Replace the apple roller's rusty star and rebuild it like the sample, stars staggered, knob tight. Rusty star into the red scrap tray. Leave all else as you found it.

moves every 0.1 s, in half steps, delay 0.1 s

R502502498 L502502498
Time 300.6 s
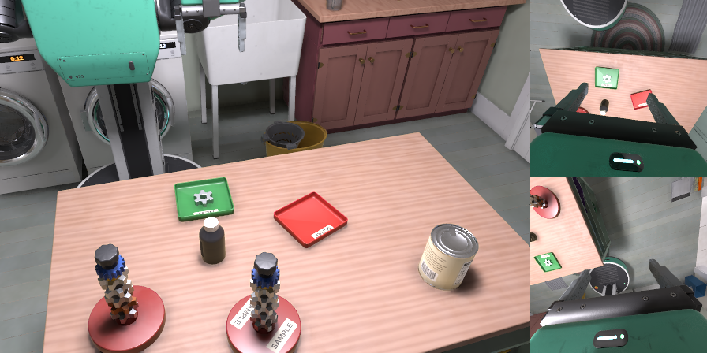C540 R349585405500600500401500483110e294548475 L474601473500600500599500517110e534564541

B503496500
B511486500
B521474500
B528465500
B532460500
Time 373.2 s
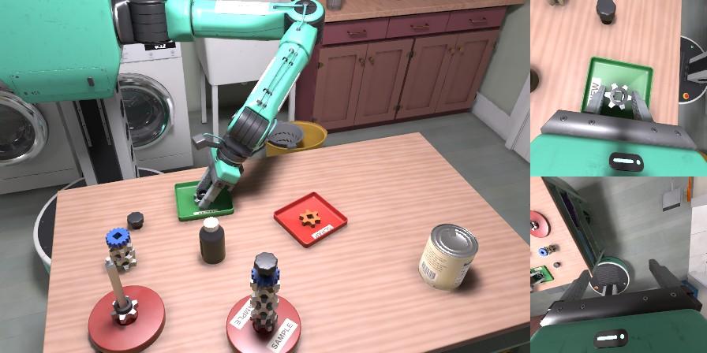C540 R328585381500600500401500483110e272548451 L464682445448584488477500597048e528611533

L502498498500500500490
L502488498500500500490
L502476494
L499466486500498500500e498482494
L492460468500496500500e499480480
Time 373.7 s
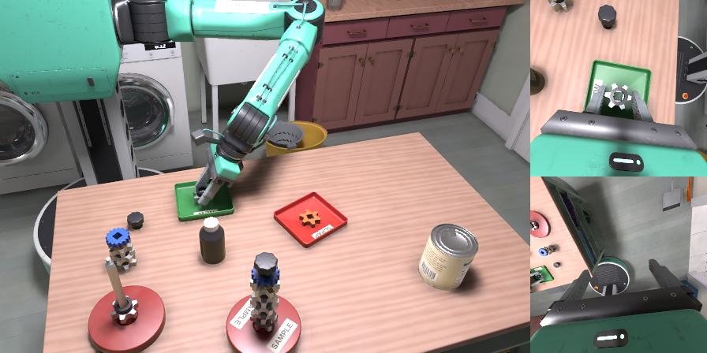C540 R328585381500600500401500483110e272548451 L464678444448585488477500597048e528610533

L485460447500494500500e495482458
L479462429500490502500e490480439
L477458415500488502500e483472423
L474454409500488500500e479468419
L472452406498488500500e475470419
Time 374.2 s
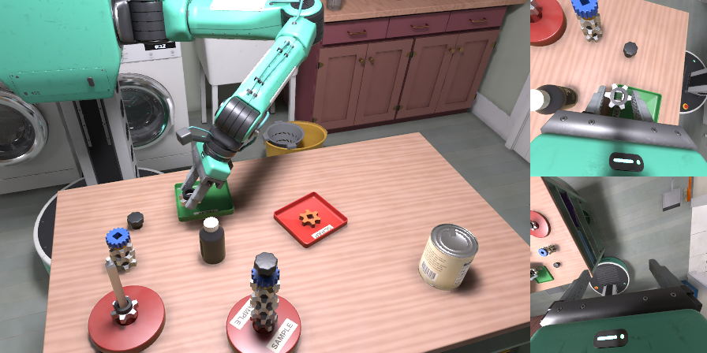C540 R328586381500600500401500483110e272548451 L459666427449584484469499595048e526604520

L472452406498488500500e471470422
L472452406500488500500e465466420
L472452408500488500500e461466422
L472450406498488500500e457468425
L472452408498488500500e453468427
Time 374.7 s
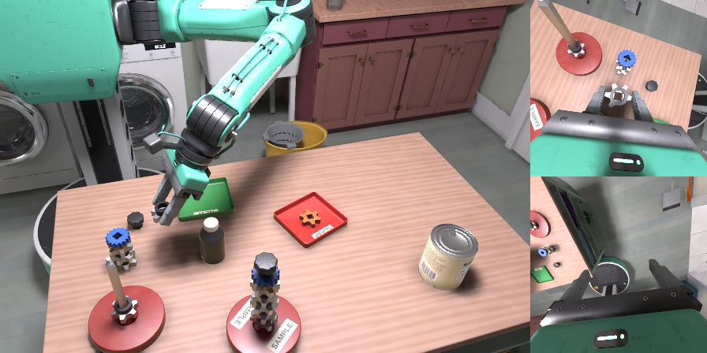C540 R328585381500600500401500483110e272548451 L450652402451584478459499591048e518596498

L472452408500488500500
L474452407500488500500
L474452407498486500500
L476456413498488500500
L479462425498490500500e442476446
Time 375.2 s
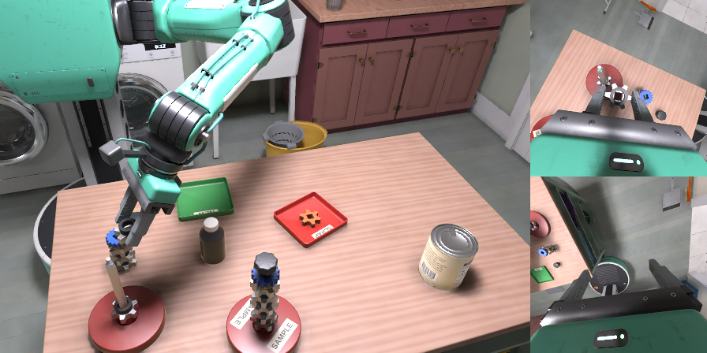C540 R328586381500600500401500483110e272548451 L442638377454584473448500586048e504590479

L482472439500492500500
L489486455500494500500
L494502470
L499514484498498500500
L504514494
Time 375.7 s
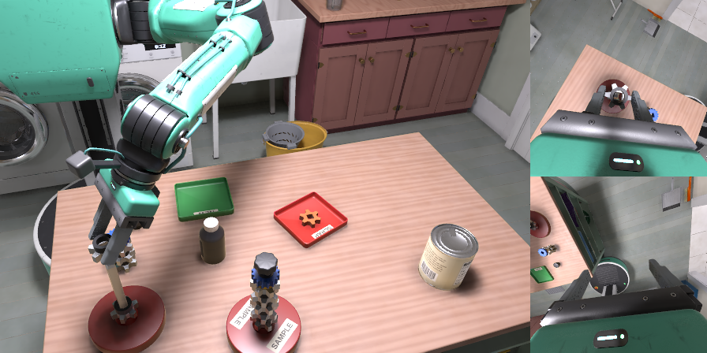C540 R328586381500600500401500483110e272548451 L438633364455584470444499583048e493588468

L504510498
hold
hold
hold
L502504500
L502508500500502500500
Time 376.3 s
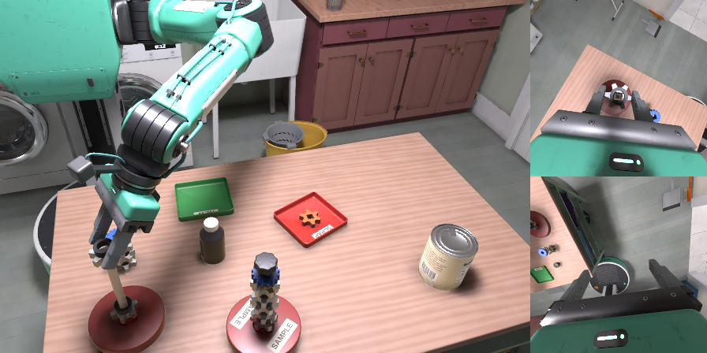C540 R328585381500600500401500483110e272548451 L438635363456584470444500583048e492589468

L504512500
L504514500
L502514500
L502514498
L502514498
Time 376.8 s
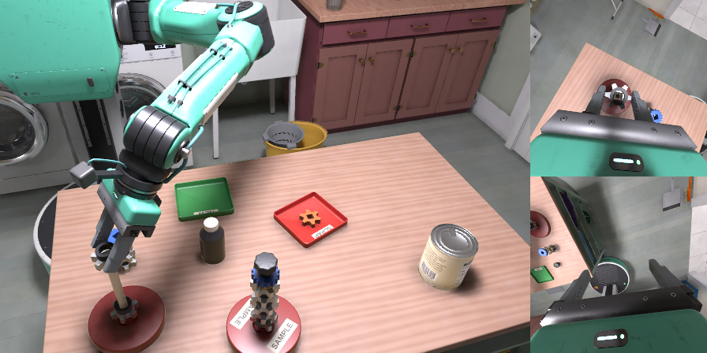C540 R328585381500600500401500483110e272548451 L438638364455584470444500583048e493590468

L502512498
L502512500
L502514500
L502514500
L502514498
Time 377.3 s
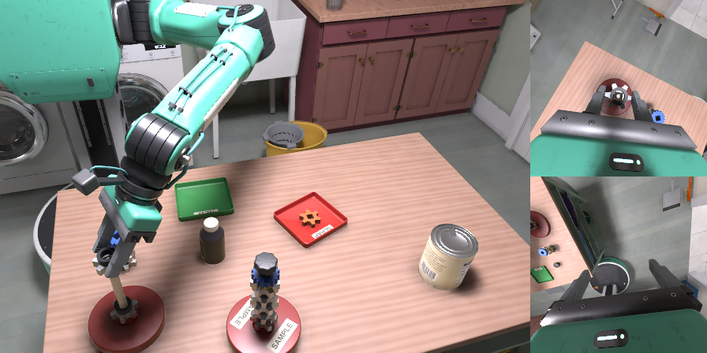C540 R328585381500600500401500483110e272548451 L438641364455584470444500583048e493592467

L502510498
hold
hold
L504514500
L504526500e496500494
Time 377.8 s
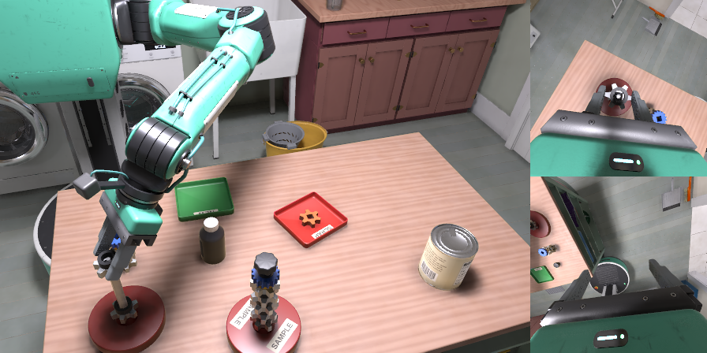C540 R328585381500600500401500483110e272548451 L438642364455584470444500583048e493592467

L502540498
L502548498
L502554500
L502554500
L502552500
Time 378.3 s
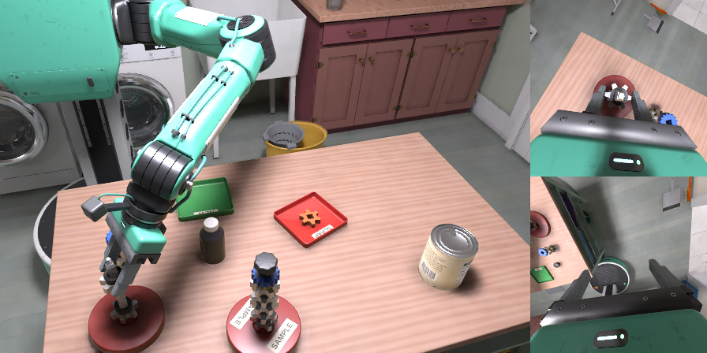C540 R328586381500600500401500483110e272548451 L438654364456584470444500583048e494597467

L502552500
L502548500e491510489
L502542500e491510489
L502530500e494508492
L502522500
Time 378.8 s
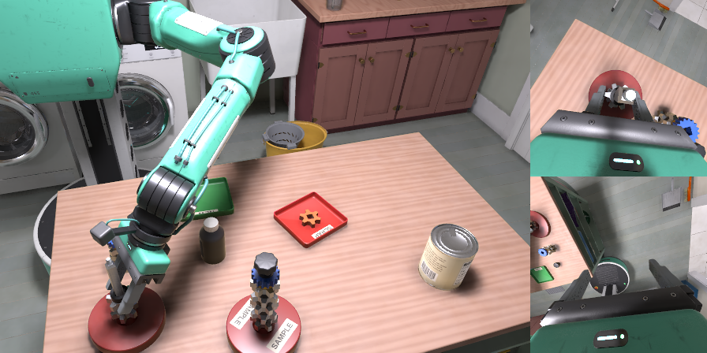C540 R328586381500600500401500483110e272548451 L438666363456584470444500583048e494602466

L502512500
hold
hold
L502506500502502500514
L502504500
L502502498500500500500
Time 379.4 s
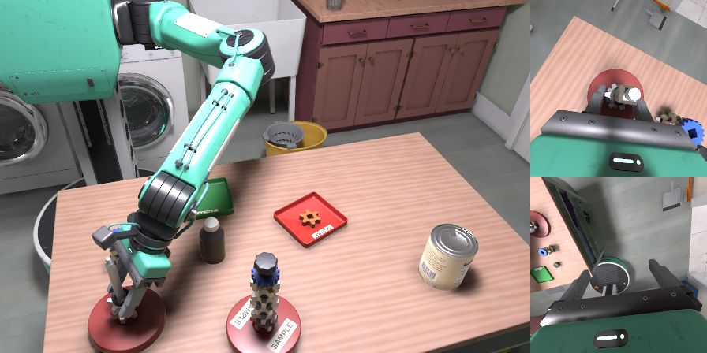C540 R328585381500600500401500483110e272548451 L438668364455584470445500583058e493604465

L502498498
L502488498
L502472498
L502444498
L502418498
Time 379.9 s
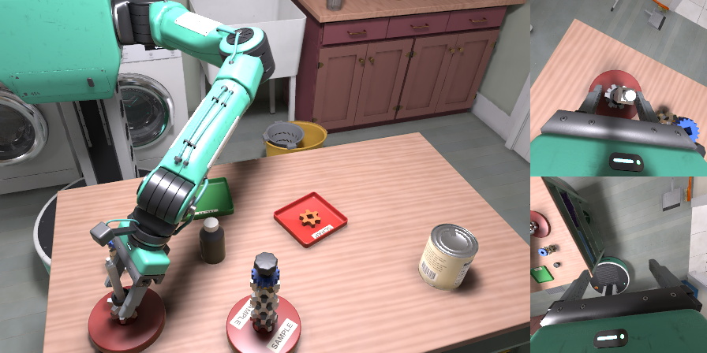C540 R328585381500600500401500483110e272548451 L438664364455584470445500583062e494602466

L502402500e494448504
L502396502e492442506
L499402510500502502500e497448512
L495412520498504504500e505458518
L492446537498506506500e520474529
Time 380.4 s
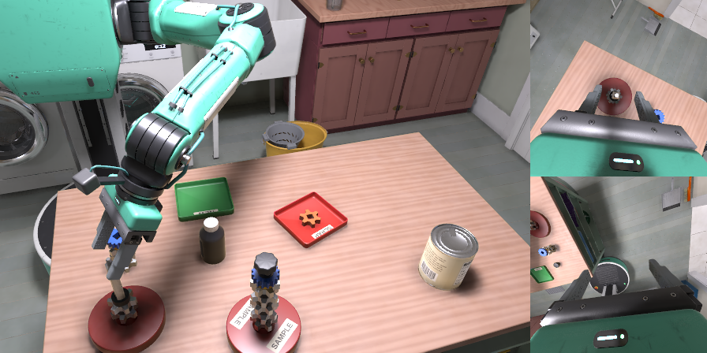C540 R327585381500600500401500483110e272548451 L438638365455584470445500583062e494590468

L489484551496508506500
L486526565495508508500
L483556571495510510500
L481574575497512512500
L483578573497512510500e539534540
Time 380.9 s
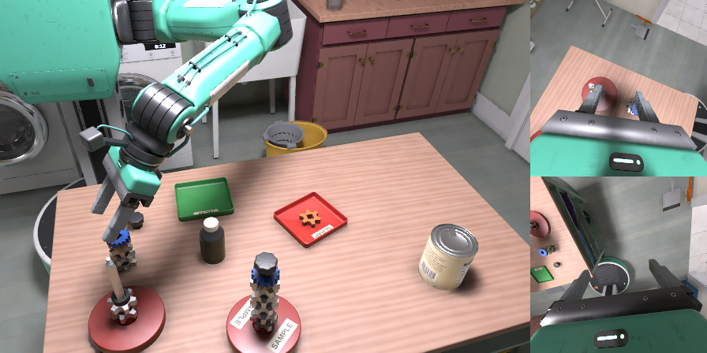C540 R328585381500600500401500483110e272548451 L434636380448580470451501587062e504591479

L484580567497510510500e532532536
L486574559497508510500e524532527
L492558537498506506500e513526513
L497542516
L500522502
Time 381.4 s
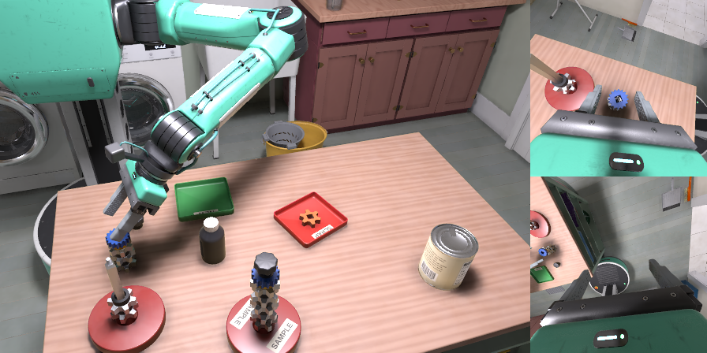C540 R328585381500600500401500483110e272548451 L429655397439574472458500591062e513600489

L502512500
hold
hold
L502512498
L502526498
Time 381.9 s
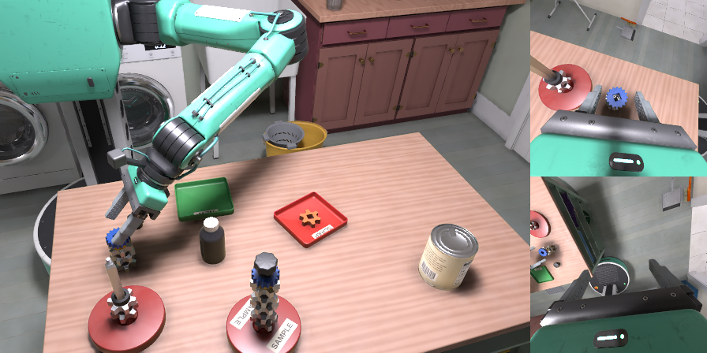C540 R328585381500600500401500483110e272548451 L429658397439574472459500591062e513602489

L502546498
L502560498
L502566500
L502564500e493516488
L502558500
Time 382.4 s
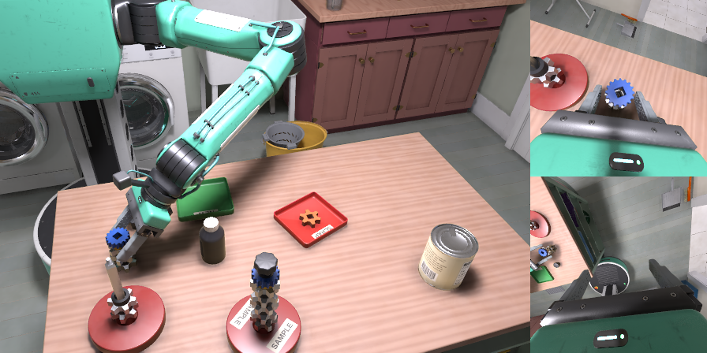C540 R328585381500600500401500483110e272548451 L429671397439574472459500591062e513607487

L502550498
L502536498
L502526500
L502514500
hold
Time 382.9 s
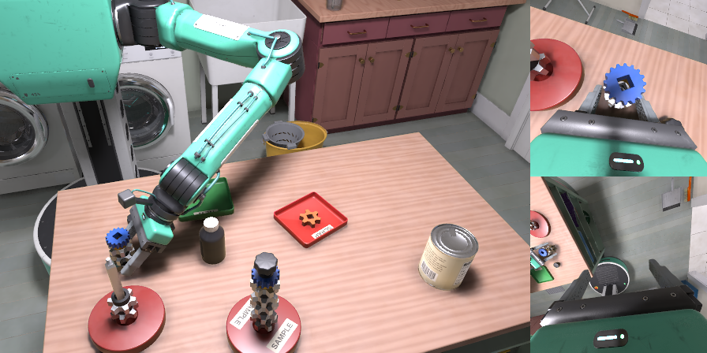C540 R328585381500600500401500483110e272548451 L429681397439574472459500591062e512612485

L502504498
hold
L502502498500500500460
L502502498500500500460
L502504500500500500460
L502504500500500500490
